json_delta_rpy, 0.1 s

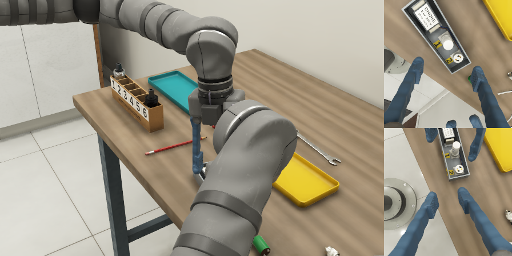R 547 -106 929, 14 51 -85, 99 -4 14, 36. L 580 16 905, 6 -13 -99, 77 -62 13, 86. Camera 308 -609 1419, 27 81 -53, 95 -32 0

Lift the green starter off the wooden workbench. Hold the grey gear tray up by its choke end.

{"right": {"position": {"x": 8.0, "y": 2.6, "z": -5.5}, "rotation": {"roll": -3.8, "pitch": 1.1, "yaw": 0.3}}, "left": {"position": {"x": 1.3, "y": 13.4, "z": -1.9}, "rotation": {"roll": -1.8, "pitch": 1.7, "yaw": 5.3}}}
